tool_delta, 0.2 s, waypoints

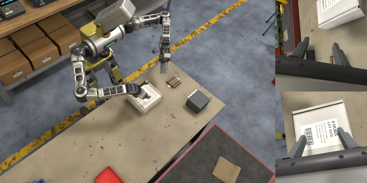R 153 1332 914, 47 78 41, 68 -2 -74, 81. L 284 1277 1059, -1 60 -80, -18 79 59, 60. Base. Camera 1429, 7 82 57, 100 -8 0

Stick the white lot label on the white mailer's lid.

R484492466500500500497 L500500500 B500500500
